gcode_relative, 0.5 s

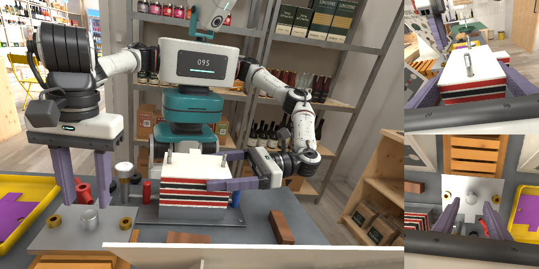R 617 -327 981, 0 0 -100, -26 -97 0, 52. L 545 -65 979, -18 -97 -18, -98 18 0, 110. Base. Camera 955 -231 1265, -87 29 -39, 26 96 12

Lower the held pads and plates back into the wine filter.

T1 G91 G1 X-0.6 Y0.1 Z-46.3
T2 G91 G1 X0.1 Y-0.2 Z0.1 A0.2 B-0.1 C0.0 S128.0
